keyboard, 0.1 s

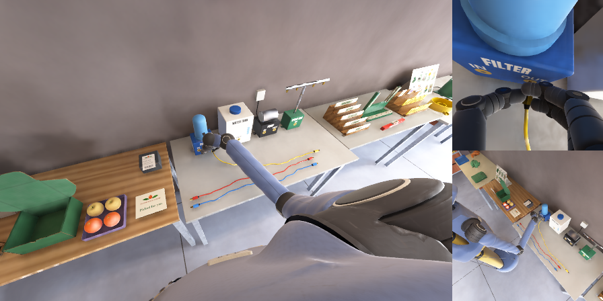R -105 832 732, -6 86 51, 88 -20 44, 0, tips 0 -14 161, 15 -1 156, -15 16 161. Base. Head -24 49. Camera 889, 0 76 65, 100 0 0

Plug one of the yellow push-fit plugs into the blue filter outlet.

> a1 w1 thumb 0 2 -1 index 0 -1 -1 middle 0 -1 -1
